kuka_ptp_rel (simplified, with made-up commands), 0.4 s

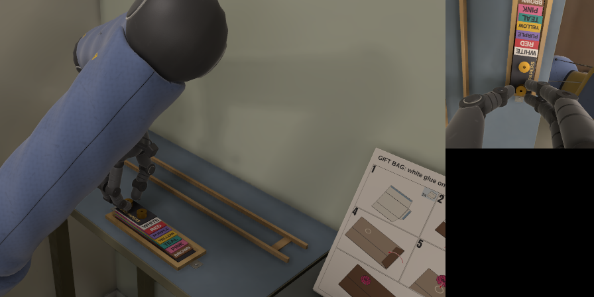R joints 145 21 -111 131 -56 38 3, 483 3 56, 1 0 -100, -95 -32 0, 18, tips 0 -21 177, 15 19 178, -15 20 178. Torso joints 386. Base. Camera 90 -1007 775, 46 74 -48, 86 -51 4

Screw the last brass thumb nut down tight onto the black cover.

PTP_REL {A1 1.50, A2 -0.89, A3 -1.63, A4 -0.19, A5 2.03, A6 0.41, A7 -41.01}
GRIP(17.8)
SET_torso({t1 -0.9})
